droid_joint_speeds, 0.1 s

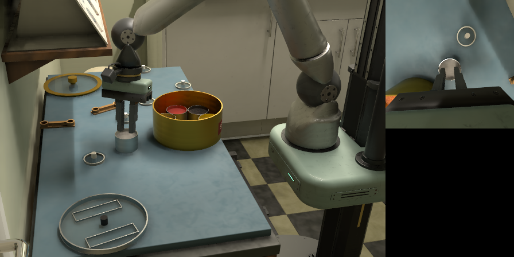R joints -4 23 -4 100 13 53 -67, 561 45 895, 8 15 -98, 87 -49 0, 20. Torso joints 394. Base. Camera 638 1080 1452, -20 -86 -48, -98 22 2

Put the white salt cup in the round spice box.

[0.01, 0.05, 0.01, 0.03, 0.01, -0.07, -0.02, 0.82, 0.000, 0.000, 0.000, 0.00]
